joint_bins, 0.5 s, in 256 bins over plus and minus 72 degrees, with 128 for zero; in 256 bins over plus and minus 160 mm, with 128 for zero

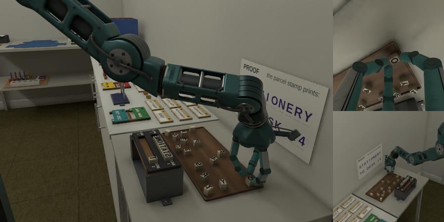R joints 27 43 39 37 -63 112, 603 -196 765, 0 0 -100, -87 -50 0, 20, tips 0 -10 152, 30 17 152, -9 5 153. Torso joints 654. Base. Camera 236 -663 1173, 27 88 -39, 96 -29 0

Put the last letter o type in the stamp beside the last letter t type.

128 129 123 129 131 125 29 128 130 127 126 126 129 130 128 128 128 128 128 128
